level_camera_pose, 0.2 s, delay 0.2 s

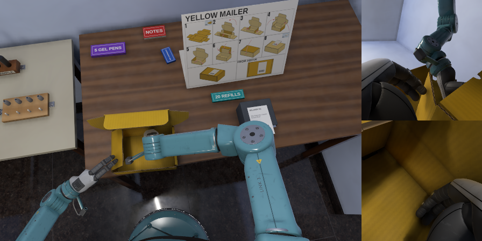R -94 931 214, 4 96 -29, -18 29 94, 42, tips 15 19 124, 21 77 125, 5 75 126. L -229 867 155, 66 35 67, -41 91 -8, 56, tips 15 -11 125, 21 -83 125, 4 -82 125. Base. Camera 1736, 1 94 34, 100 -1 0
R476733304504596471482529594042t500500500i500500500m500500500 L443717289566535567459591492056t500500500i500500500m500500500 B500500500

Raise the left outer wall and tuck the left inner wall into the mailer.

R478736302506594468482533593045t500501500i500506502 L446718290568557547441580488040t500494499i500505500m500502500
